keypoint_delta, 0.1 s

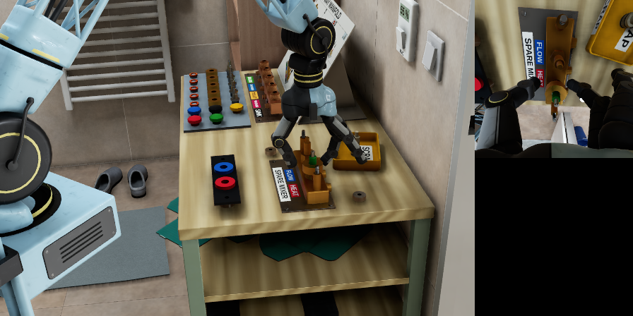R 120 651 1191, 0 100 0, 100 0 8, 50, tips 0 -38 176, 30 110 168, 0 36 178, -30 110 168. Camera 724, -3 47 88, 100 6 0

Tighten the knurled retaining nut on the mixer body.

R494499484495501500504501500t500499500i500512492m500500500r500512491
